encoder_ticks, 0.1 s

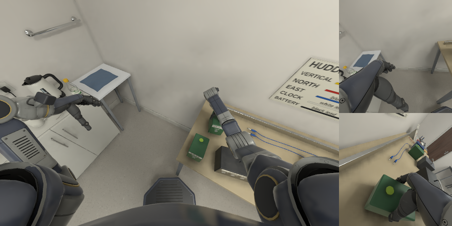R joints 21 45 -41 47 -4 -105 119, 525 -352 102, 0 0 -100, -40 -92 0, 87, tips 2 -2 123, 23 101 126, 4 98 125, -10 43 56, -22 42 51. L joints 69 42 -27 122 67 -115 17, 369 304 390, 0 -34 -94, -100 1 -1, 96, tips 15 12 123, 21 -106 124, 4 -106 125, -13 -107 122, -28 -104 102. Torso joints 736. Base. Camera 100 2 767, 59 -1 -81, -2 -100 0
2289,2563,1580,2588,2006,856,3398,87,2,-2,123,23,101,126,4,98,125,-10,43,56,-22,42,51,2832,2531,1737,3441,2810,736,2243,96,15,12,123,21,-106,124,4,-106,125,-13,-107,122,-28,-104,102,736,0,0,2048

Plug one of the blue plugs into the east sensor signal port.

2277,2575,1583,2554,2010,878,3402,72,10,18,126,23,91,128,5,86,125,-10,43,56,-21,42,51,2827,2535,1734,3438,2807,738,2247,96,15,12,123,21,-106,124,4,-106,125,-13,-107,122,-28,-104,102,735,0,0,2048
